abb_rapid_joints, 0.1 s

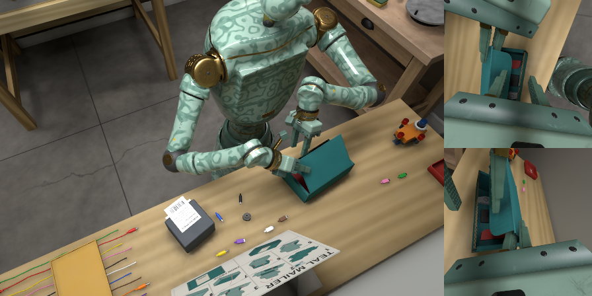R joints 40 41 -34 126 86 -69 -42, 476 -77 122, 40 77 -51, 72 8 69, 6. L joints 78 9 -68 119 106 -131 53, 400 -49 128, 32 -24 -92, -95 -2 -32, 45. Torso joints 301. Base. Camera 791 -535 1027, -48 24 -84, 47 88 -2
T_ROB_R: MoveAbsJ [40.5,41.5,-33.9,125.5,85.9,-69.1,-41.9], vmax, fine, tool0;
T_ROB_R: g_MoveTo 6.5;
T_ROB_L: MoveAbsJ [78.1,9.1,-68.4,119.3,105.6,-131.4,53.3], vmax, fine, tool0;
T_ROB_L: g_MoveTo 45.0;
Set_torso [301.4];
Set_base [0.0,0.0,0.0];

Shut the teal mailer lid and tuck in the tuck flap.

T_ROB_R: MoveAbsJ [40.6,41.5,-33.7,125.6,86.9,-68.7,-41.8], vmax, fine, tool0;
T_ROB_R: g_MoveTo 0.1;
T_ROB_L: MoveAbsJ [77.2,9.1,-67.9,118.6,105.4,-131.1,52.0], vmax, fine, tool0;
T_ROB_L: g_MoveTo 45.4;
